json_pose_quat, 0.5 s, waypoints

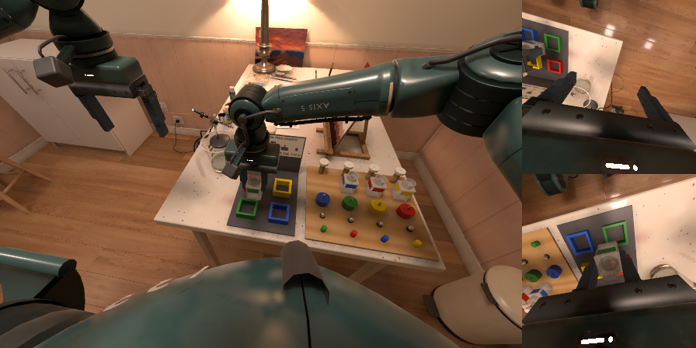R 408 78 114, 0 -1 -100, 2 100 -1, 37. L 390 314 270, 0 0 -100, 0 100 0, 110. Base. Camera 107 13 492, 66 11 -74, 16 -99 0
{"right": {"position": [0.408, 0.078, 0.114], "rotation": [0.000, 0.009, 1.000, -0.004], "gripper": 0.037}, "left": {"position": [0.390, 0.314, 0.270], "rotation": [0.000, 0.000, -1.000, 0.000], "gripper": 0.110}, "base": [0.000, 0.000, 0.000]}

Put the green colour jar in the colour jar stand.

{"right": {"position": [0.395, 0.098, 0.088], "rotation": [-0.001, 0.008, 1.000, -0.001], "gripper": 0.032}, "base": [0.000, -0.001, 0.000]}
